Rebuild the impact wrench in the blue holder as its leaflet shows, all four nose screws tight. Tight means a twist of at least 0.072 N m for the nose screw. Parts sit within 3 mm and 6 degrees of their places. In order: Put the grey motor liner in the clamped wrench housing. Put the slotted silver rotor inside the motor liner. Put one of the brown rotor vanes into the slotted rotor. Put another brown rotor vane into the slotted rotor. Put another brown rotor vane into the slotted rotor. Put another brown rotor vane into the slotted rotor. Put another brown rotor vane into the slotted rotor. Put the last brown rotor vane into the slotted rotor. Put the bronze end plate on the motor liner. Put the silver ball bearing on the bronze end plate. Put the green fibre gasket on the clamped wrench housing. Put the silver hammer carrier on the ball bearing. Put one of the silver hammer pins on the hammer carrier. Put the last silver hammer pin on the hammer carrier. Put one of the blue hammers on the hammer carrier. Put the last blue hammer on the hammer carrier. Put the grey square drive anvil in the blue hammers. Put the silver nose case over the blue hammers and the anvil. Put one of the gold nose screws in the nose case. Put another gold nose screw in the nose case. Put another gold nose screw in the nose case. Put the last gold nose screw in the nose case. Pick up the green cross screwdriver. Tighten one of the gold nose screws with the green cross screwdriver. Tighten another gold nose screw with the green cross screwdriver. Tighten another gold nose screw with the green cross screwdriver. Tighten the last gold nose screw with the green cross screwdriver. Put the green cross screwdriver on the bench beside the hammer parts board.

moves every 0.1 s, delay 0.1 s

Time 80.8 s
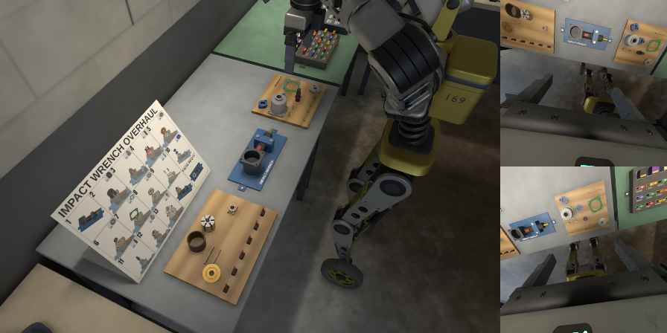C552 R543630506501600500541500591110e588607552 L526621426500600500542500591110e559578363

hold
R502499500 L502499500
hold
hold
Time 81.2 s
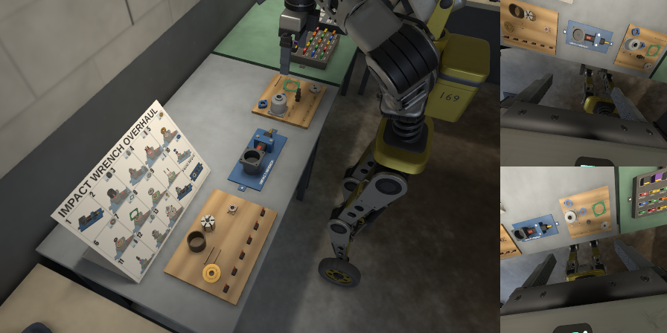C552 R542630505500600500540500591110e586607553 L526621426500600500541500591110e559578363

hold
hold
hold
hold
L499500499
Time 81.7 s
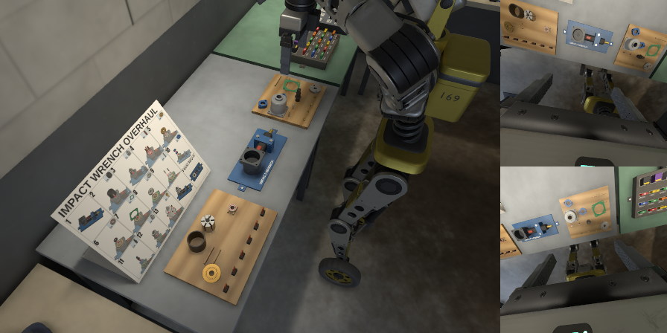C552 R542630505500600500540500591110e586607553 L526621426500600500541500591110e559578363

L498500497500499501500
L495500492500497501500
L493500487500495502500e507502493
L490499482501493503500e510502490
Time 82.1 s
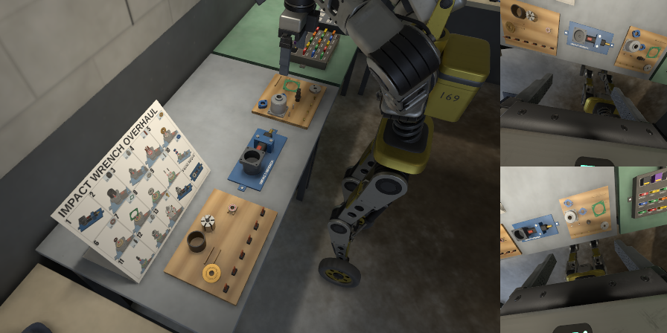C552 R542630505500600500540500591110e586607553 L524621423499600500538501593110e560579361

L488499477501492503500e511504487
L486501472500491503500e512506486
L486502467500489504500e513508484
L486503463501488504500e515510481
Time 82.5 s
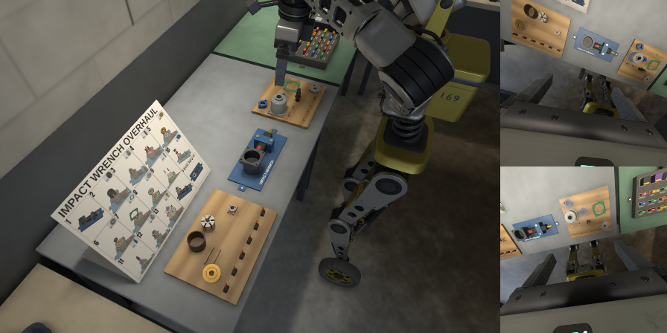C552 R542630505500600500540500591110e586607553 L518621412494600501525501597110e565582354

L487506460501488503500e515512481
L488510458501488503500e515515481
L489513457501487503500e514518480
L491516457502487502500e513520480
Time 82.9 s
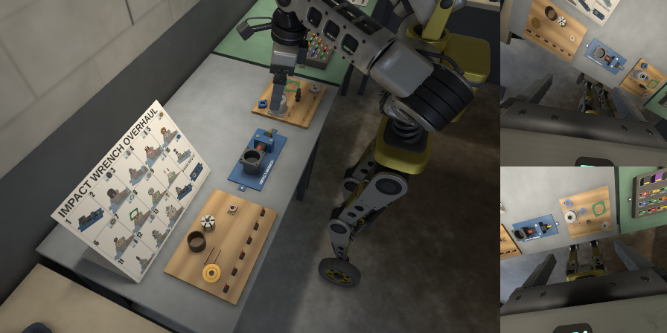C552 R542630505500600500540500591110e586607553 L513624397489599502509499600110e570586347

L493520458502488500500e512521481
L494525460501490499500e510523483
L495529464501491499500e508525484
L496531469501491498500e506526485
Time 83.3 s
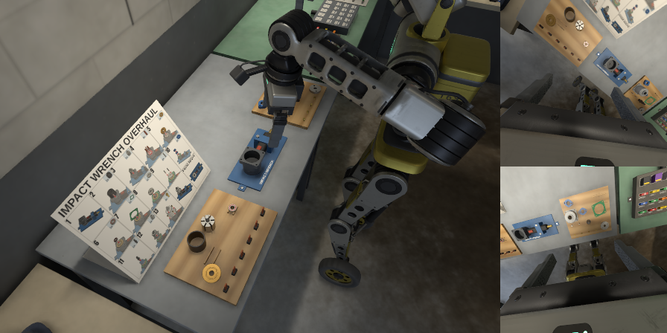C552 R542630505500600500540500591110e586607553 L510634376488599503489496599110e576599337

L497533473501493498500e503527487
L497535478501495497500e501527489
L498535484500496497500e498527491
L498534489500498497500e497524493
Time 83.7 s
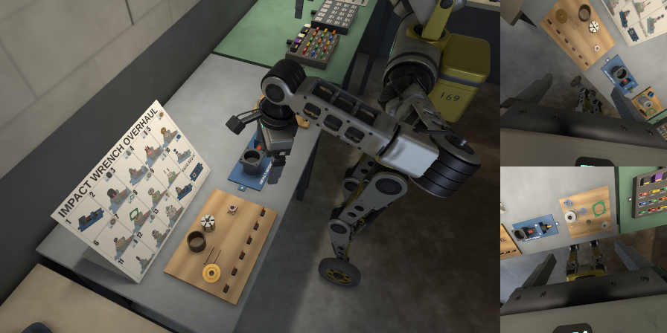C552 R542630505500600500540500591110e586607553 L508649365492600505479494598110e576612332

L497532493499499497500e495522495
L497530496499500497500e492521497
L497527499499501497500e492519498
L496524500498501498500e492516499
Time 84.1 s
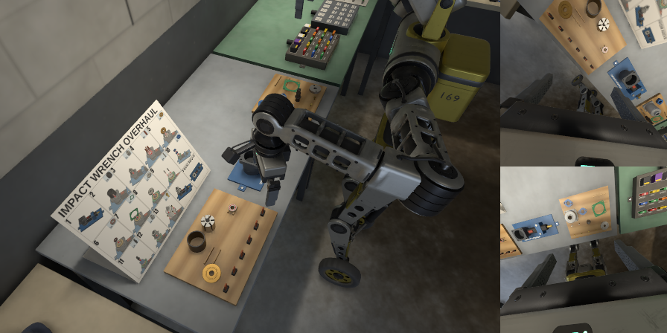C552 R542630505500600500540500591110e586607553 L507662362496600504478495597110e574619331

L497521501498501498500e492514500
L497517503498502498500e491511501
L497514503498502499500e492510501
L498511502499502499500e494507501
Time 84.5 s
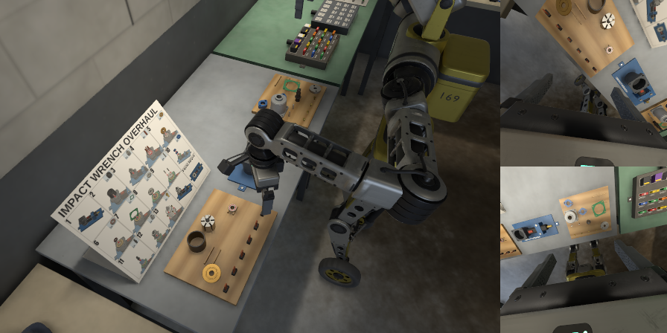C552 R542630505500600500540500591110e586607553 L505672363499600501480499598110e570626331

L499508502e496503501
L499506501499501500500e499501500
L499503501e499502500
hold
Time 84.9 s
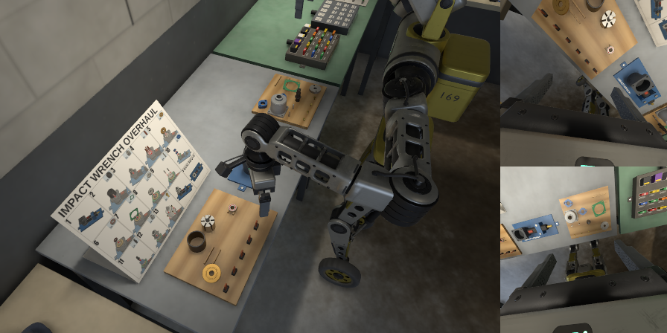C552 R542630505500600500540500591110e586607553 L505676364500600500482500598110e568627331

hold
B499500500
B492500500
B480500500
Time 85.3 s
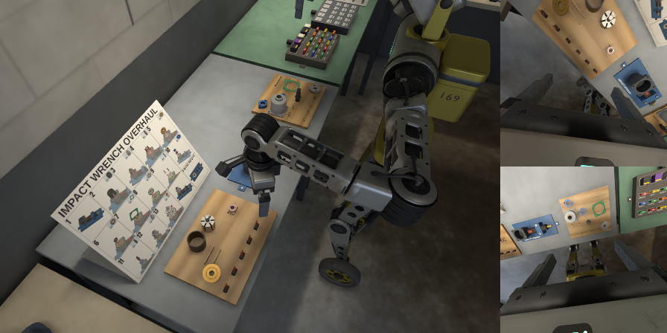C552 R542630505500600500540500591110e587607552 L505676364500600500482500598110e570627330

B469500500
B468500499
B479500499
hold
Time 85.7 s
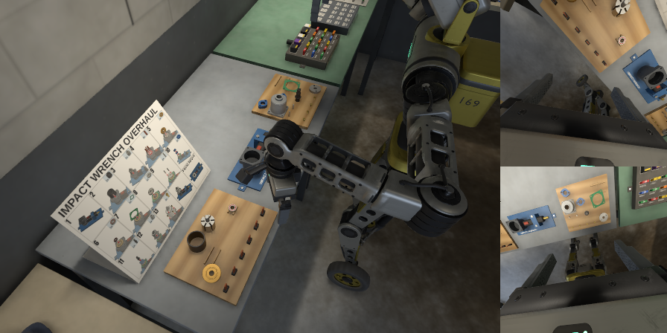C552 R555629499500600500541500591110e598607547 L518675358499600500482500598110e581627326

hold
hold
hold
hold
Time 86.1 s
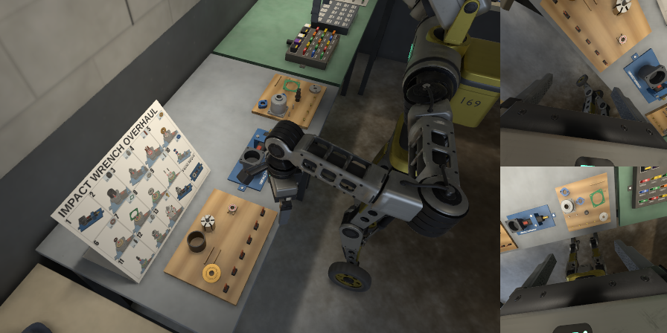C552 R553630500500600500541500591110e598607547 L516676359500600500482500598110e580627326

L500500500
hold
hold
hold
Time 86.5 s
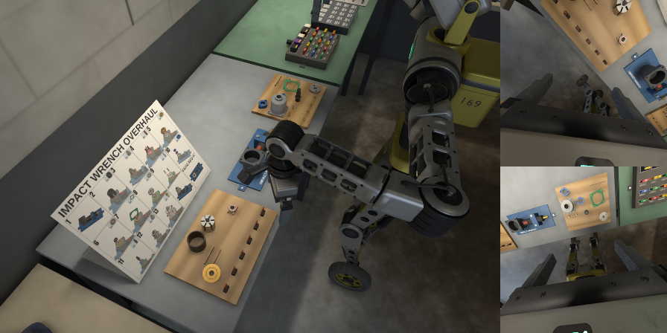C552 R554630500500600500541500591110e598607547 L516675359500600500482500598110e580627326

L499501500
L495503500501499500500
L487507501502496500500
L479512502503494501500
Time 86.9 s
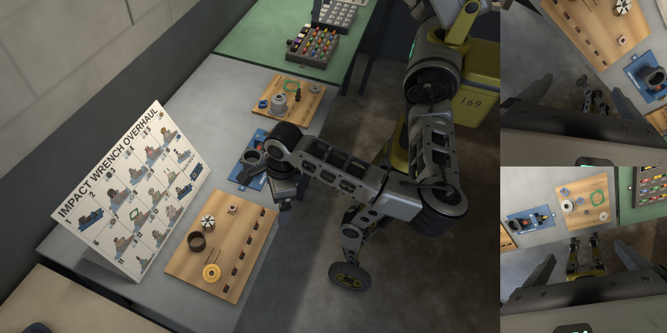C552 R554630500500600500541500591110e598607547 L514677359500600501480499598110e578628326

L471518501504492501500
L465522501503491501500
L461524500502489502500
L457525499500488503500e470512515
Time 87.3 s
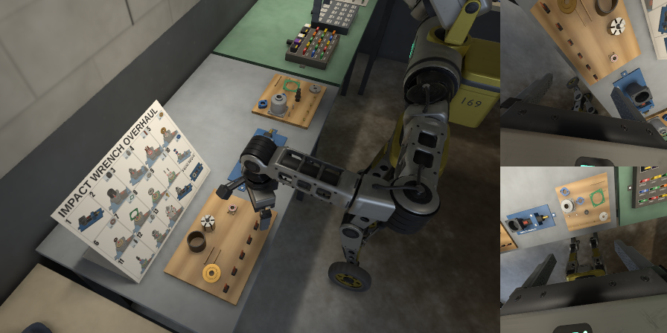C552 R554630500500600500541500591110e598607547 L499686360498600506466493594110e568633331

Re500499500 L456524497498488503500e468507519
L456521496496489504500e469504520
L454515493494489506500e469500522
L459510491493491506500e474497521
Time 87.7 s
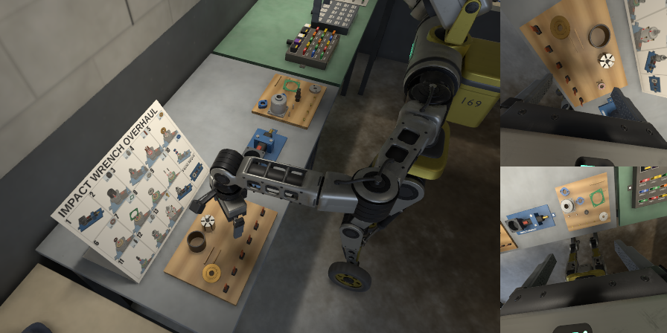C552 R554630500500600500541500591110e598607548 L482695358493600502453495588110e557635337

L465504490493492506500e479496519
L471499491494493506500e483496516
L477497492494495506500e488497512
L485497494496497504500e492498508
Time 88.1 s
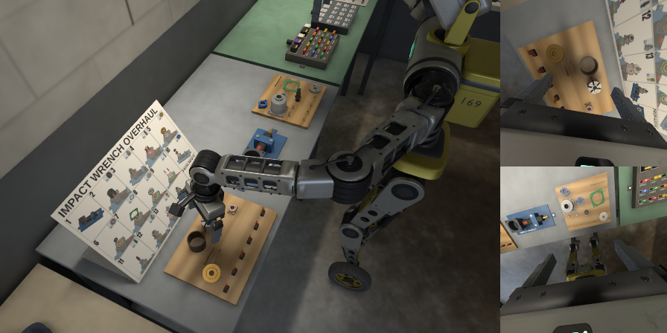C552 R554630500500600500541500591110e598607547 L467696354485598490442499582110e546633348

L493498497498499502500e497499504
Le499500501
L500500500
hold
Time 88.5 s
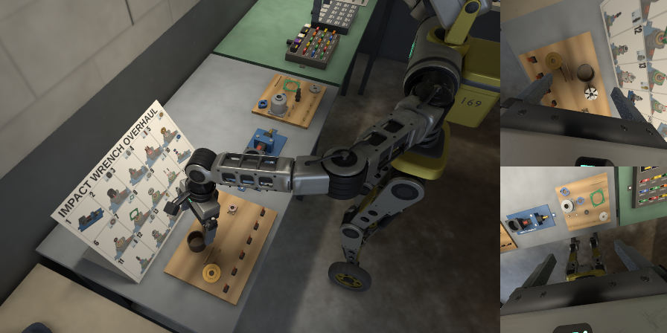C552 R554630500500600500541500591110e598607547 L465696353483598488442500581110e545633349

hold
B505500500
B516500500
B528500500
B532500500
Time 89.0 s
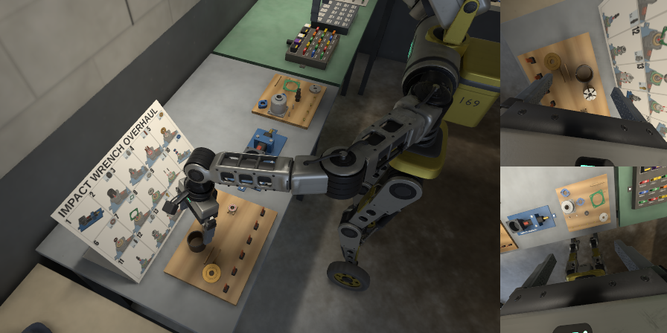C552 R550630502500600500541500591110e592607550 L461695355483598488442499581110e539633351

B525500500
hold
hold
hold
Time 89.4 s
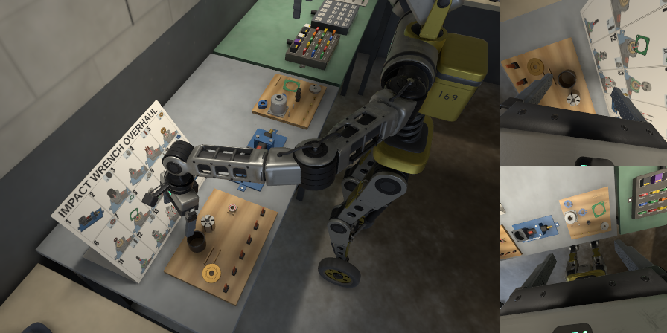C552 R541630506501600500541500591110e586607553 L453696359483598488442500581110e533633354

hold
hold
hold
hold
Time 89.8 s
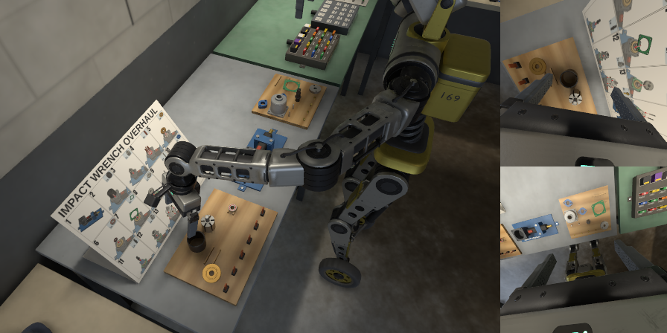C552 R542630505500600500541500591110e586607553 L453696358483598488442500581110e534633354

R502492502e503492499 L504508498502500498460
R504486506500501500500e510485501 L509517496504500495460
R512498517500504500500e524487514 L515526493506500492465
R520516529500506500500e537492526 L517530492507500490500
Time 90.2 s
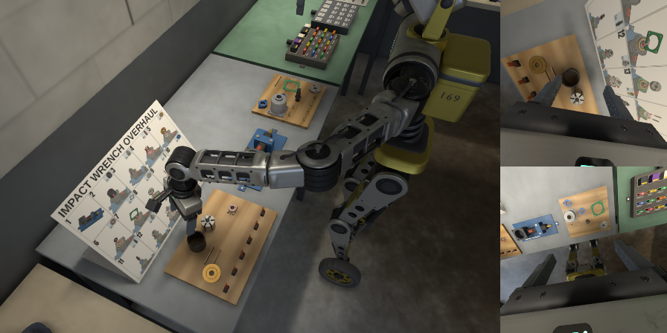C552 R544627507500600500542500591110e592603555 L456701357488599492442499581059e533636354

R524525536500507500500e544496529 L514525494506500491500
R524528536500507500500e545499526 L510518496504500494500
R524529535500507500500e541509524 L506510498502500497500
R524528535500507500500e537518523
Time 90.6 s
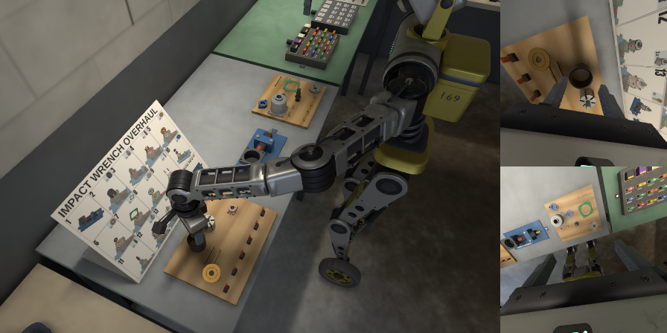C552 R554638523500600500551500586110e611603567 L462711354500600500442500581058e532639356

R524529535500507500500e536521520
R524529535500507500500
R524528535500507500500
R524528535500507499500
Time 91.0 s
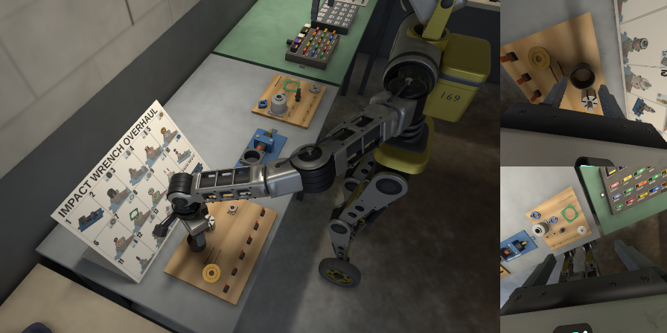C552 R565651538499600500560500580110e628614575 L462711354500600500442500581058e532639356

R524529535500507499500
R525529535500507500500
R525529535500508500500
R524528535501507500500
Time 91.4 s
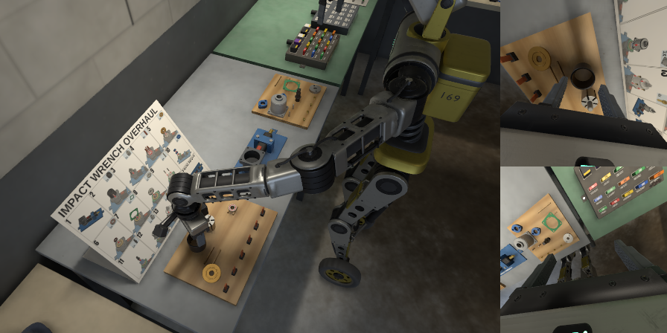C552 R576664554500600499569501572110e645624577 L462711354500600500442500581058e532639356

R523528536501507500500
R524529535500507499500
R524528534500507500500
R521525531501507500500
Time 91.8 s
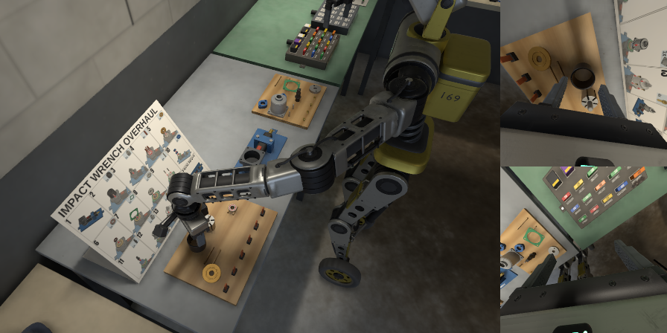C552 R587677570500600499576500564110e660632574 L462711354500600500442500581058e532639356

R517519525501505500500
R511513517500503500500
R505507508500502500500
R502502502
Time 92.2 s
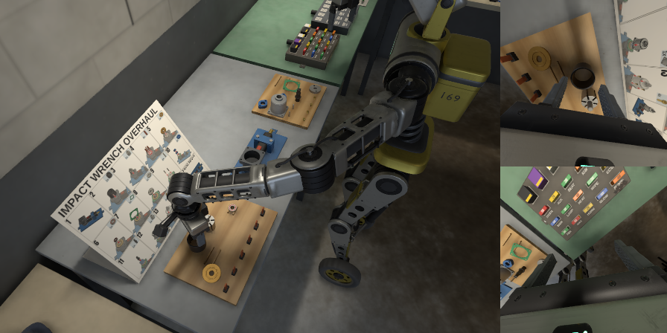C552 R593685579500600499581501559110e665633572 L462711354500600500442500581058e532639356

hold
hold
L500508499
L500515498
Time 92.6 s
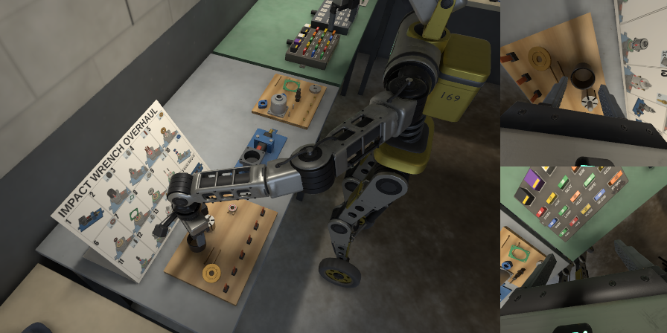C552 R593685579500600500581500559110e665634572 L462711354500600500442500581058e532640356

L499517498
L499515500
L500508500
L500502500
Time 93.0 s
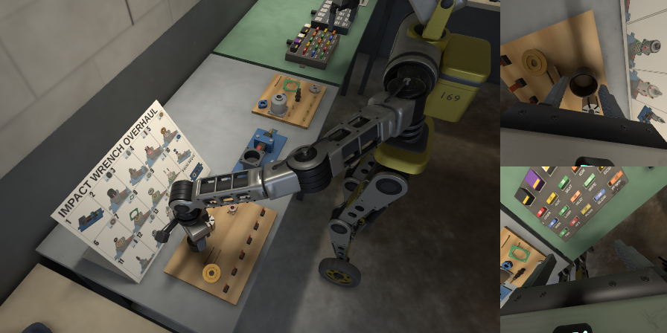C552 R593685579500600500581500559110e665634572 L462718354500600500442500581058e531642358

hold
L500500500500500500483
hold
hold
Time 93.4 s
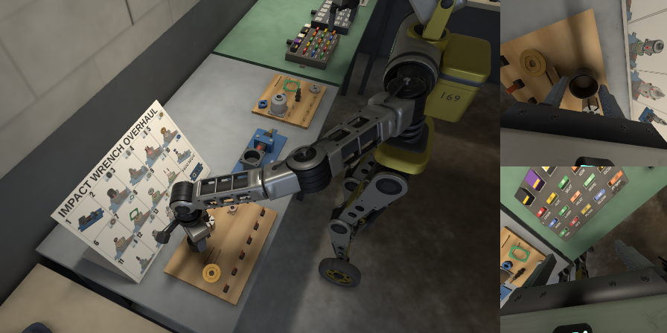C552 R593685579500600500581500559110e665634572 L462718354500600500442500581050e531642358

hold
L500499500
L500492500
L500482500
L500470500
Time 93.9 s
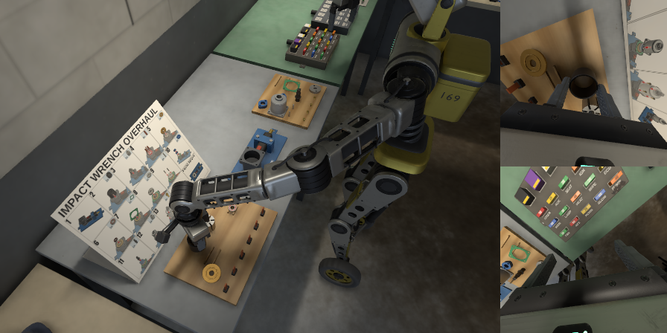C552 R593685579500600500581500559110e665634572 L462716354500600500442500581050e531641357

L502462503
L509466516
L517476529
L522487539
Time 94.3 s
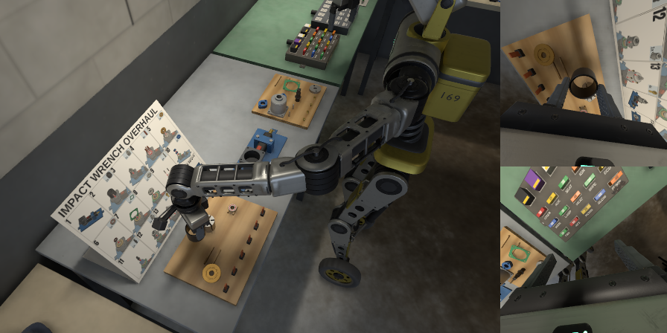C552 R593685579500600500581500559110e665634572 L464702359500600500442500581050e536635350

L525494544
L526498546
L526498547
L526498546
